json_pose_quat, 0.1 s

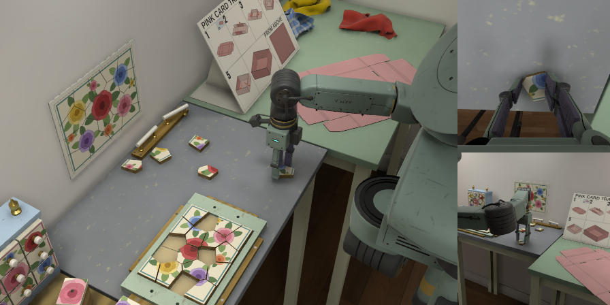R 539 -248 27, 0 0 -100, 4 -100 0, 44. Base. Camera 176 680 976, 36 -65 -67, -88 -48 -1
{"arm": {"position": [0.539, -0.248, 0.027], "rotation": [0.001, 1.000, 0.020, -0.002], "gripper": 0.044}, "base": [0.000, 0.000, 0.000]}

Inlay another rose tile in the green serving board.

{"arm": {"position": [0.539, -0.248, 0.033], "gripper": 0.038}}
